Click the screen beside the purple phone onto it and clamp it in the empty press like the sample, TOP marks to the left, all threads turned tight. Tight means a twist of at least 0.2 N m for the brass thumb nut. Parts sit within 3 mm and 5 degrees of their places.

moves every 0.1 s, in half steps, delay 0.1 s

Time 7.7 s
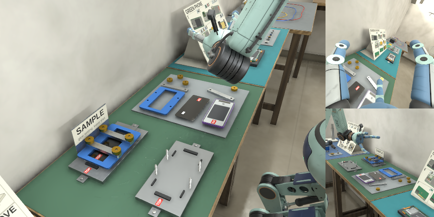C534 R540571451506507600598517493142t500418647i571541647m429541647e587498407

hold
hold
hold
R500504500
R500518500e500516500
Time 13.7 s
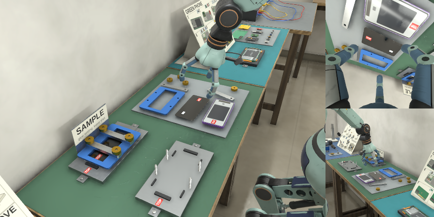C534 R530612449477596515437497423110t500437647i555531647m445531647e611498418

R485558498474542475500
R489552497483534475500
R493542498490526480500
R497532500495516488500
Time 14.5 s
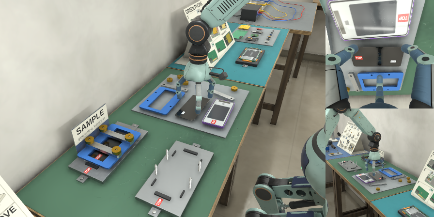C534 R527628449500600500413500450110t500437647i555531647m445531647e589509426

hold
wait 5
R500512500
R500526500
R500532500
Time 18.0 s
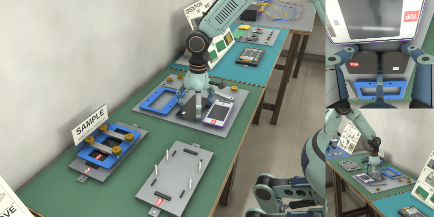C534 R527636448499600500414499450105t500437647i555531647m451528647e585512428

Rm505497500
Rm505497500
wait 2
R500494500
R500488500
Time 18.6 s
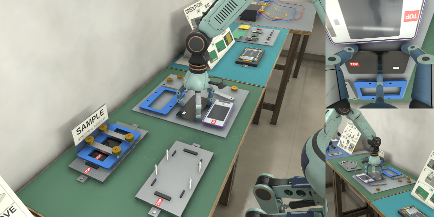C534 R527636449500600500414500450104t500437647i555531647m453527647e585512428

R500480500i499501500
R500476500
R500478500
R500484500
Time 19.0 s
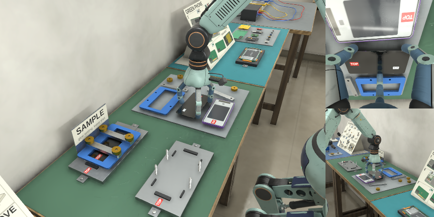C534 R527632449500600500414500450104t500437647i555531647m454527647e587510427

hold
hold
hold
R504500499500512500500
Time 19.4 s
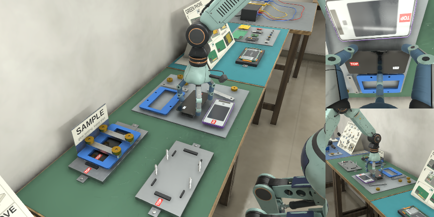C534 R527631449500600500414500450104t500437647i555531647m454527647e588509427

R509498498500526500500
R513498496500540500500
R514498495500554500500
R519498494500566500500
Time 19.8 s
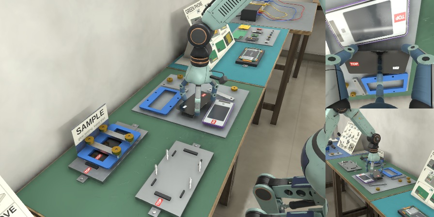C534 R529630448500600500406500466104t500437647i555531647m454527647e589509426

R523498493500572500500
R523498493500578500500
R523498493500578500500
R523498493500578500500
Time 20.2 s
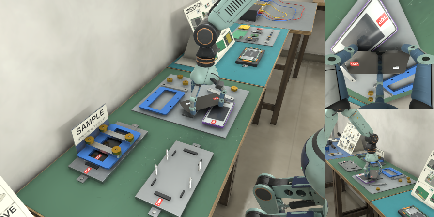C534 R533630447499600500402500518104t500437647i555531647m454527647e592507425

R524498494500578500500
R524498494500578500500
R523498493500576500500
R523498493500576500500
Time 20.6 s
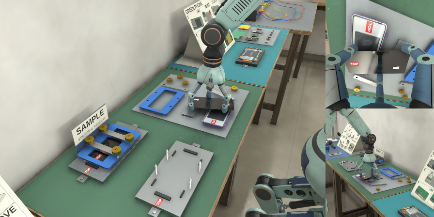C534 R538630445499600500428499570104t500437647i555531647m454527647e596505424

R523498493500578500500
R523498493500578500500
R523498493500578500500
R523498493500576500500
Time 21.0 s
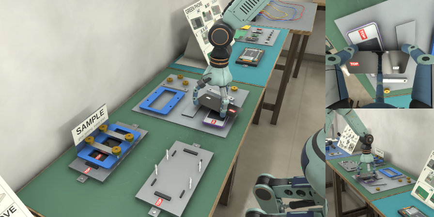C534 R543629444499600500479499598104t500437647i555531647m454527647e599503423

R523498493499576499500
R522498494499576499500
R522498494500576500500
R522498494501570499500
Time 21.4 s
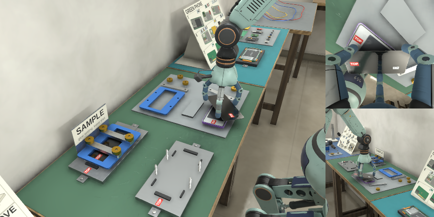C534 R548629442500600500536500593104t500437647i555531647m454527647e603501421

R519498494501560499500
R514500495500550500500
R510500496500540500500
R509502498500526500500
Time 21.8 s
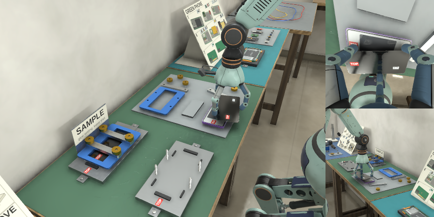C534 R552629441500600500574500567104t500437647i555531647m454527647e606500420

R506504497500516500500
hold
R500502500
hold
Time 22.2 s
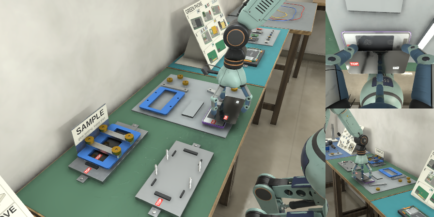C534 R554629440500600500583500556104t500437647i555531647m454527647e606500420

hold
hold
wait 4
R487500506
R475502514
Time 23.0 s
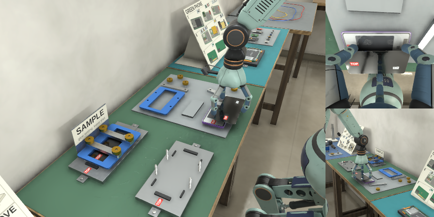C534 R553629441500600500583500556104t500437647i555531647m454527647e605500420

R468504518500502500500
R464504519
R474510513
R488518505
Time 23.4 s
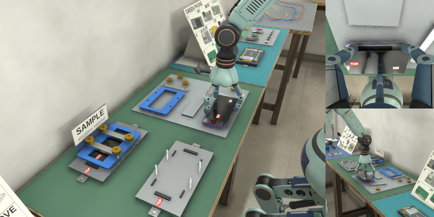C534 R546630444500600500583500556104t500437647i555531647m454527647e599503423

R499518501
R500512500
R501506499
hold
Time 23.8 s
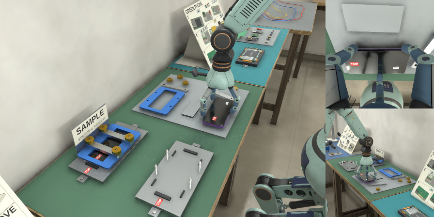C534 R546633445500600500583500556104t500437647i555531647m454527647e597504424

R500500500
hold
Rm503498500
Ri499500500m501499500
Rt500499500i501501500m499501500
Rt500496500i503502500m497502500
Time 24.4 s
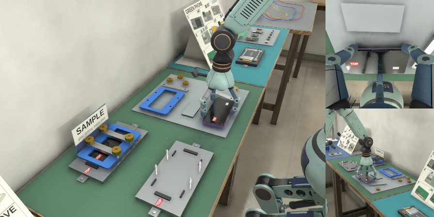C534 R546634445500600501583500556105t500437647i555531647m453527647e597504424

Rt500494500i505503500m496503500
Rt500497500i503502500m490505500
Rt500501500i499500500
Rt500502500
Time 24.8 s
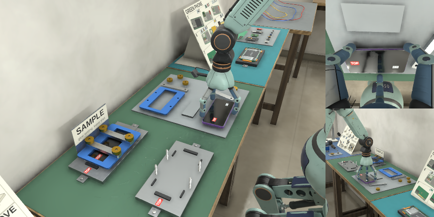C534 R546634445500600501583500556116t500432647i559533647m446531647e597504424

R500498500
R500492500
R500484500
R500484500
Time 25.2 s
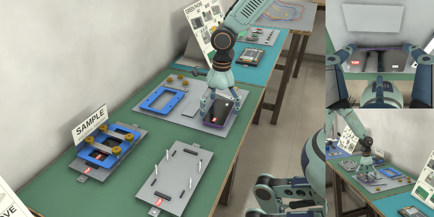C534 R546632445500600501583500556116t500434647i557533647m443533647e598504424

R500488500
hold
R500498500
hold
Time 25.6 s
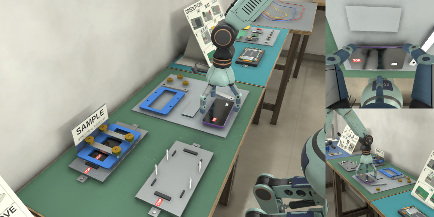C534 R546630445500600501583500556116t500434647i557533647m443533647e600503423

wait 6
Rt500512500i491495500m509495500
Rt500513500i490494500m510495500
Ri490495500m510495500
Rt500504500i490494500m510495500
Rt500503500i490494500m510494500
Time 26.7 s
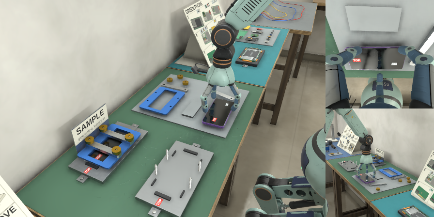C534 R546630445500600501583500556092t500446647i547527647m453527647e600503423

Rt500504500i491495498m509495498
Rt500507500i496498500m504497500
Rt500506499m501499500
Rt500507499i490494498m510494498
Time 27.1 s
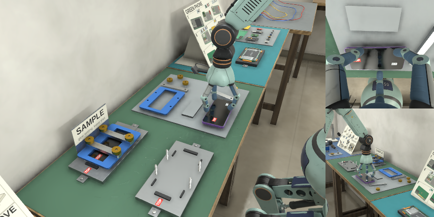C534 R546630445500600501583500556074t500453646i538522646m462522646e600503423

Rt500503500i498499498m501499498
Rt500507500i493496497m507496497
Rt500501499i504502500m496502500
R499502496
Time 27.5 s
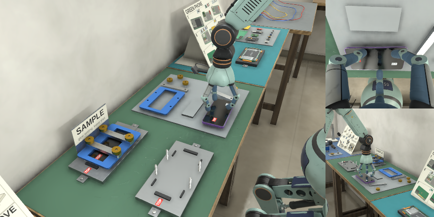C534 R546630445500600501583500556061t500459646i532519644m467519644e600503423

R495506488500498500500
R494510487
R496512493i501501500
R499514499
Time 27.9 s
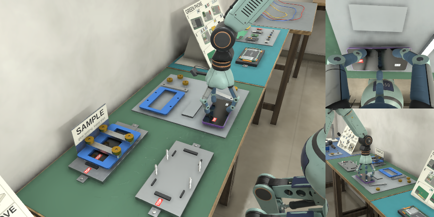C534 R545632443500600501583500556068t500457645i536521645m464521645e599503423

R500514500
R500512500
R500514500
R500516500
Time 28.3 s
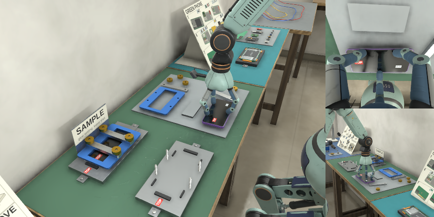C534 R544633443500600500583500556069t500457645i537521644m463521644e597504423

R501520501i500500501
R501524501m500500501
R501528499
R501530499m500501502
Rt500500501
